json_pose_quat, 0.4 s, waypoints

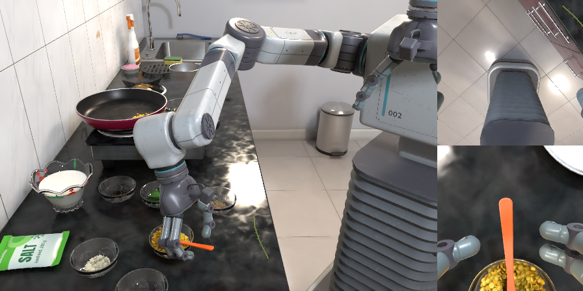R 730 -199 46, -5 33 -94, 98 19 1, 53, tips 0 -36 135, 12 34 136, -12 35 136. L 498 52 332, 0 0 -100, 0 -100 0, 126, tips 0 75 145, 12 -74 147, -12 -74 147. Camera 1106 217 563, -64 -61 -46, -69 72 1
{"right": {"position": [0.730, -0.199, 0.046], "rotation": [0.126, -0.628, -0.760, -0.110], "gripper": 0.053, "thumb": [0.000, -0.036, 0.135], "index": [0.012, 0.034, 0.136], "middle": [-0.012, 0.035, 0.136]}, "left": {"position": [0.498, 0.052, 0.332], "rotation": [0.001, -1.000, -0.001, 0.001], "gripper": 0.126, "thumb": [0.000, 0.075, 0.145], "index": [0.012, -0.074, 0.147], "middle": [-0.012, -0.074, 0.147]}}

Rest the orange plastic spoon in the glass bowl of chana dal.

{"right": {"position": [0.720, -0.209, 0.092], "gripper": 0.103, "thumb": [0.000, -0.061, 0.145], "index": [0.012, 0.061, 0.146], "middle": [-0.012, 0.060, 0.146]}}
